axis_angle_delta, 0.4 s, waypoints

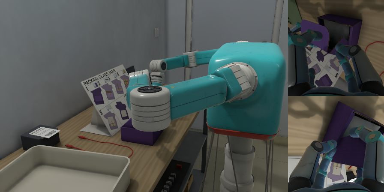R 430 -55 107, -1 41 -91, 32 86 39, 72, tips 0 -7 123, 39 0 123, 0 78 121, -8 0 124. L 359 165 187, 12 -63 -76, -69 50 -52, 73, tips 0 8 124, 40 0 123, 0 -79 120, -8 0 123. Base. Camera -22 1080 584, 38 -87 -32, -92 -39 -3

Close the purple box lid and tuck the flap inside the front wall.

right position: 0.8 -0.6 -0.1; rotation: -0.84 0.53 0.13 7.8; gripper: 7.9; thumb: 0.0 0.0 -0.1; index: 0.0 0.0 0.0; middle: 0.0 0.7 -0.6; ring: 0.3 0.0 -0.1
left position: -1.4 -6.6 0.9; rotation: 0.14 0.84 0.53 21.7; gripper: 7.2; thumb: 0.0 -0.2 -0.1; index: 0.0 0.0 0.0; middle: 0.0 0.0 0.0; ring: 0.1 0.0 0.0
base: 0.0 0.0 0.0
